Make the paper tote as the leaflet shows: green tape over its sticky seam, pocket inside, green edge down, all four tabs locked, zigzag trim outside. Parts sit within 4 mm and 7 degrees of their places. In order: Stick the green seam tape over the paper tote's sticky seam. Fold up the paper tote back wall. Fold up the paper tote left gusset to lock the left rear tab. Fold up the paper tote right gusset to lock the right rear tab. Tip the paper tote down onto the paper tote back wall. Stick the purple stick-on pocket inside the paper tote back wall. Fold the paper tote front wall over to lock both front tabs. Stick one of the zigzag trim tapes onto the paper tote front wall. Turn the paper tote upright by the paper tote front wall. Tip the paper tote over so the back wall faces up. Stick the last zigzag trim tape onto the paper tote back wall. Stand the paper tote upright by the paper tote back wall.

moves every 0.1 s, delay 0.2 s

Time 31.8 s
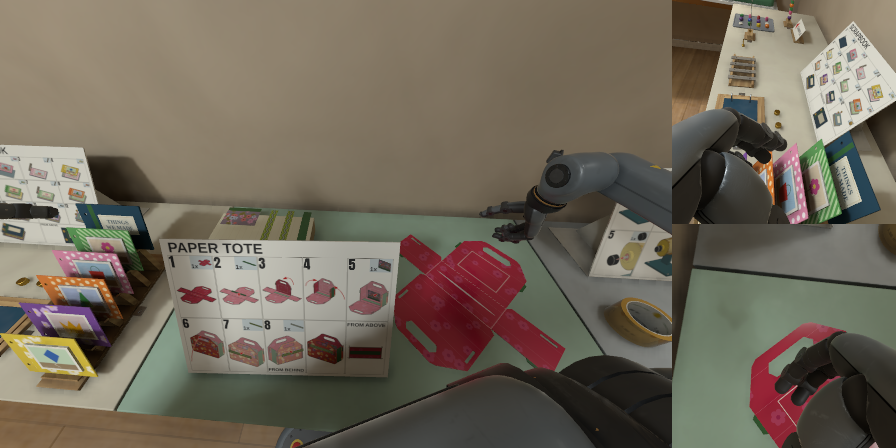C546 R606609359451572550568567470055t517511624i527583625m506583625r487540566e626553254 L388555303509571569597477511096t517513622i529394623m506393625r482393621e380541193 E484546

R455488520507472505500i500501500
R455488520507473505500t500499500
R454489520508473505500t500499500i500501500m500501500
R455491518508473505500t500499500
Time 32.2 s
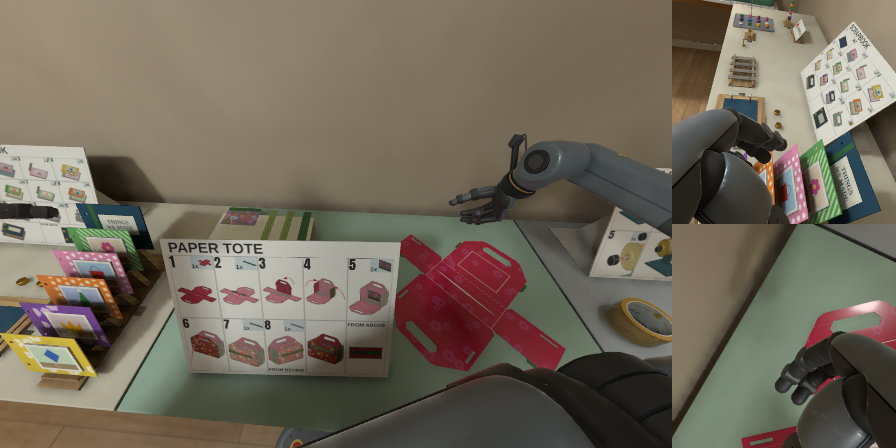C546 R585603367429563531568573508057t517510624i527584625m506584625r487540566e625552262 L388555303509571569597477511096t517513622i529394623m506393625r482393621e380541193 E484546

R457492517507474504500t500499500i500501500m500501500e491491528
R460493516507475504500
R461494515507476504500
R457496513506476504500t500499500i500501500m500501500
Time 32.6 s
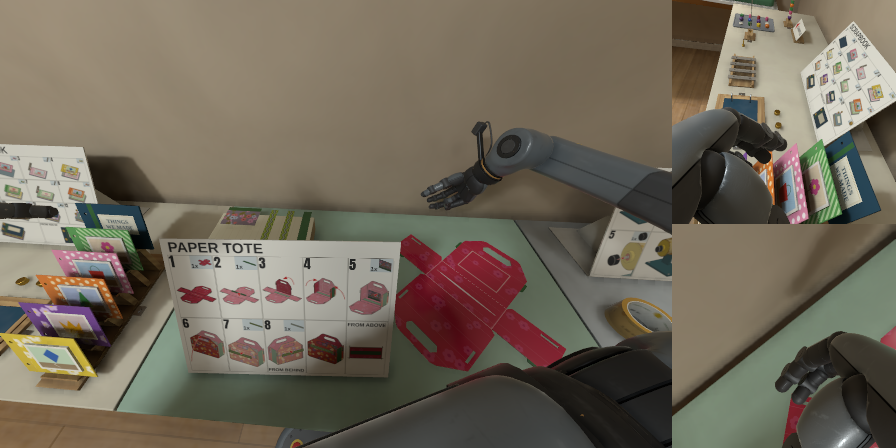C546 R565599374418557507554574541059t516509624i527584625m506585625r487540566e622548274 L388555303509571569597477511096t517513622i529394623m506393625r482393621e380541193 E484546

R454498513506476502500 L500500500
R449499512506477497500t500499500i500501500m500501500
R446500509506480490500
R445500507506483486500t500499500i500501500m500501500
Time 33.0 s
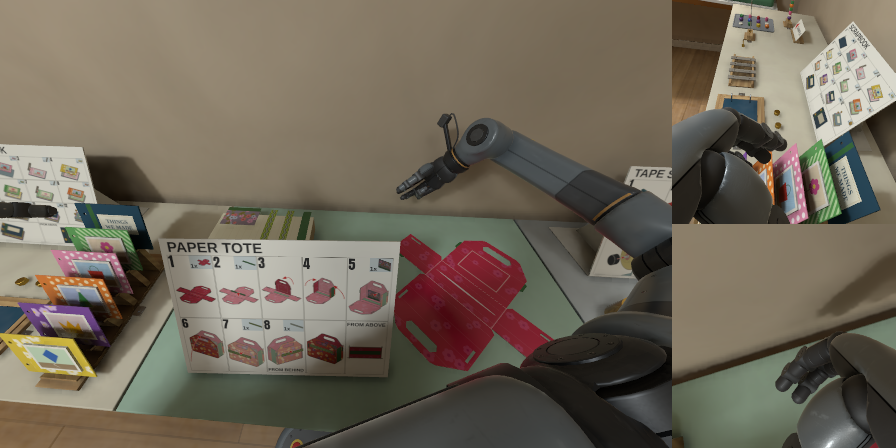C546 R545597378418554480531571564060t516509624i527585625m506585624r487540566e615561288 L388555303509571569597477511096t517513622i529394623m506393625r482393621e379541193 E484546

R446502506506485485500
R447505504505485485500t500498500i500501500m500501500
R447508502505485485500
R447510500506485485500i500501500m500501500
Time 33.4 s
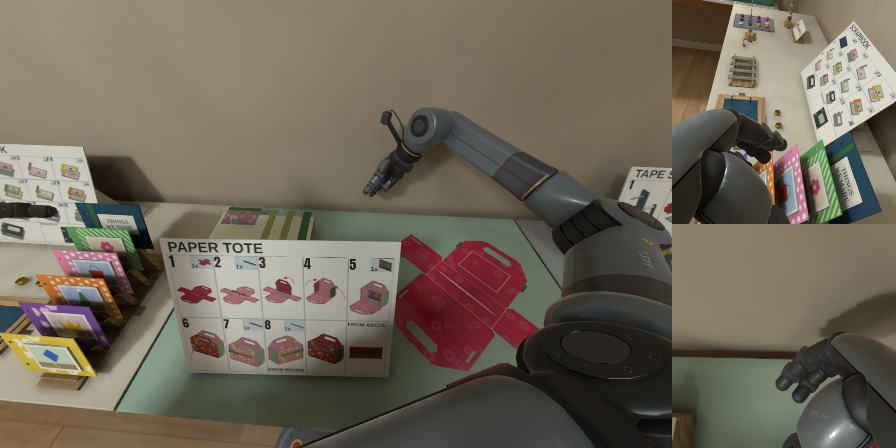C546 R522599381439571466526559577062t516508624i527586625m506586624r487540566e602564306 L388555303509571569597477511096t517513622i529394623m506393625r482393621e380541193 E484546

R447511499506485485500 L500500500
R447511499505484486500i500501500m500501500
R447511498505484486500
R446512498505485485500t501499500i500501500m500501500
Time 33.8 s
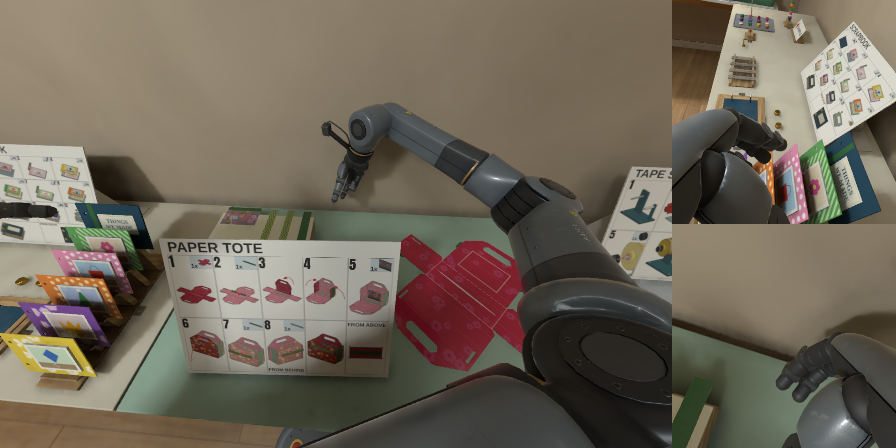C546 R499604380466585460519548586064t516507624i527587625m506587624r487540566e582564319 L388555303509572569597477511096t517513622i529394623m506393625r482393621e380541193 E484546

R446512498505485485500m500501500
R458509498505488489500t500499500
R481504499503494495500t500499500
hold
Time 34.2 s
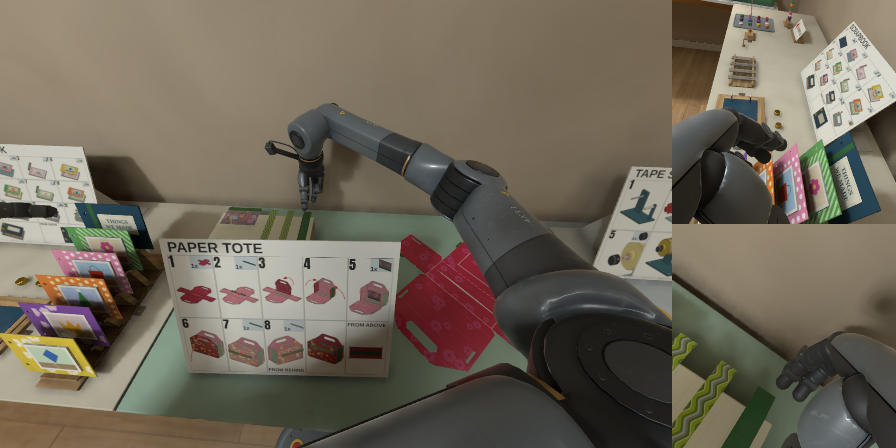C546 R477610379495592461507539592065t517506624i527588625m506588624r487540566e557560327 L388555303509572569597477511096t517513622i529394623m506393625r482393621e380541193 E484546

hold
R502500500500501501500
R500500500
R498500500
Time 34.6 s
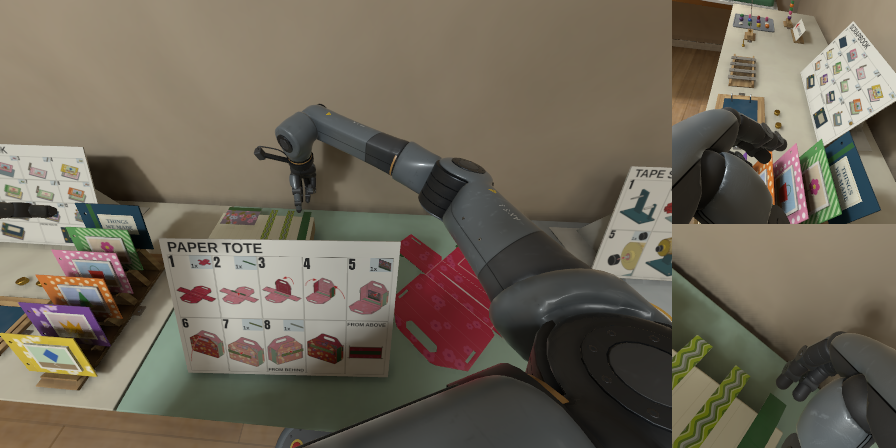C546 R474610379498593463505537593066t517505624i527588625m506588624r487540566e550559327 L388555303509571569597477511096t517513622i529394623m506393625r482393621e379541193 E484546

hold
hold
R504511502500501501500
R505522504
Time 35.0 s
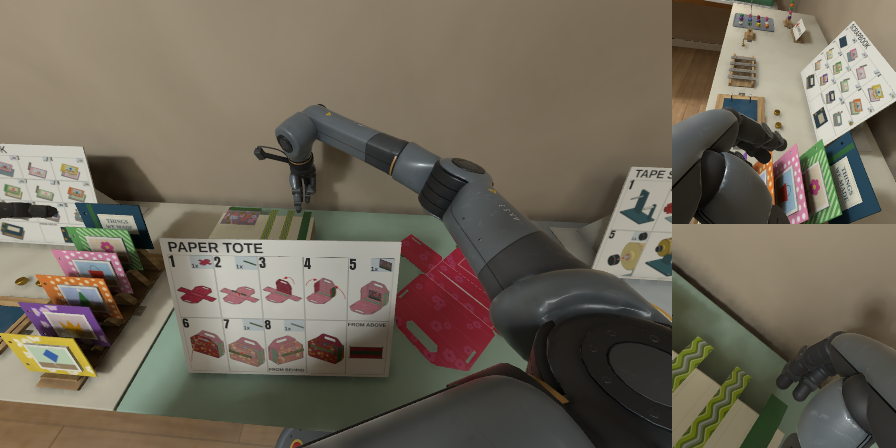C546 R474610379498593463506537593066t517505624i527588625m506588624r487540566e551559327 L388555303509571569597477511096t517513622i529394623m506393625r482393621e380541193 E484546

R503525504499501500500 L500500500
R501523503
R501520502
R500515499
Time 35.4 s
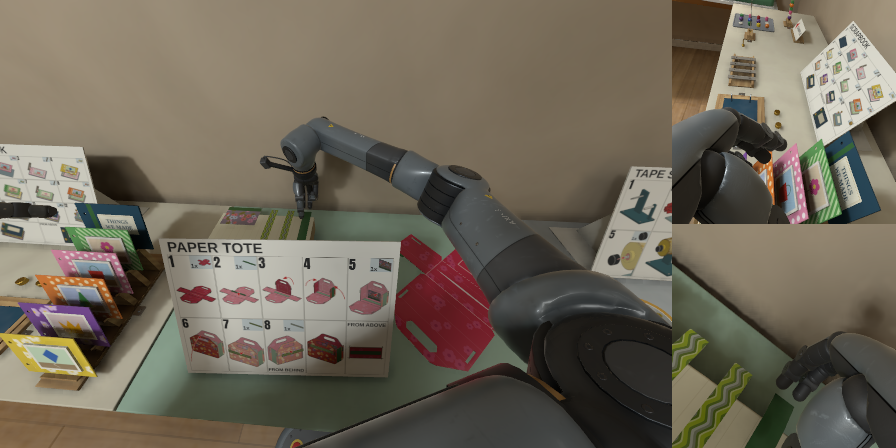C546 R476619381497592462507538592066t517505624i527588625m506588624r487540566e551563327 L388555303509572569597477511096t517513622i529394623m506393625r482393621e380541193 E484546

R499508494
R499502490
R500500488
R500500489t500502500i500498500m500498500
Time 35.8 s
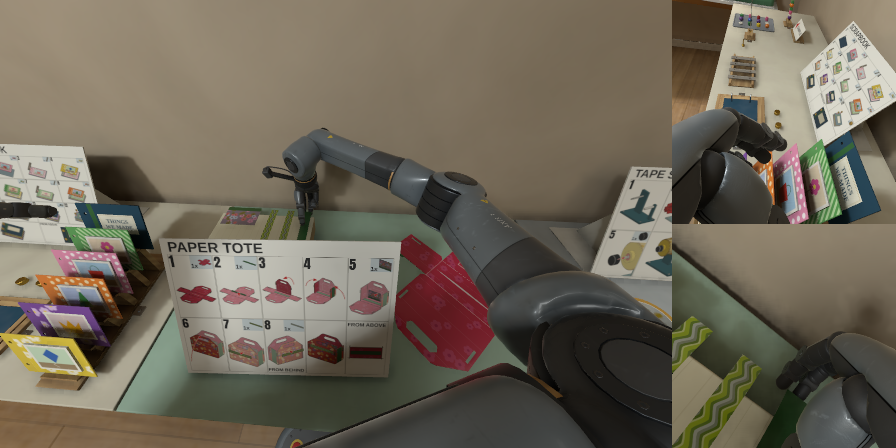C546 R475625380497593462507538592066t517505624i527588625m506588624r487540566e551565326 L388555303509571569597477511096t517513622i529394623m506393625r482393621e380541193 E484546

R500499494t500503500
R500498500t500506500i500497500m500497500r500500497
R500498503t500507500i500496500m500496500
R500499503r500500497
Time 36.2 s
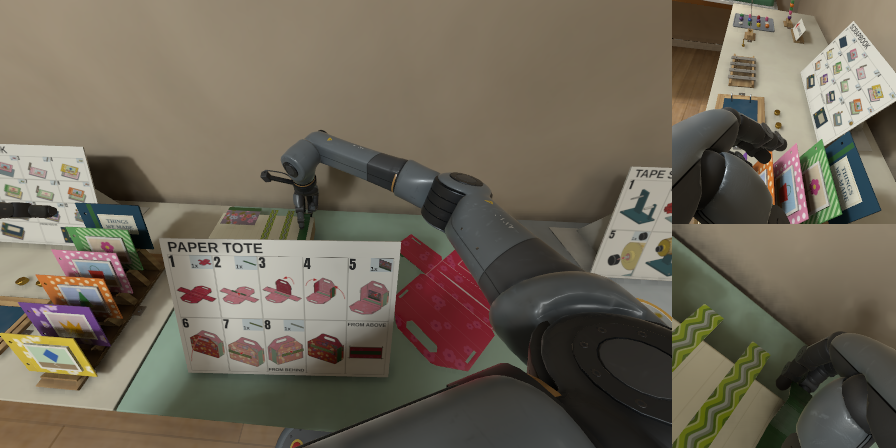C546 R475624376497593462507538592063t517507624i527587625m506587624r487540566e553566326 L388555303509571569597477511096t517513622i529394623m506393625r482393621e380541193 E484546

R500499503t500506500i500495500m500496500r500500497
R500498503t499500500i500498500m500498500r500500503
R501498503t500502500i500495500m500495500
R501498503i500498500m500498500
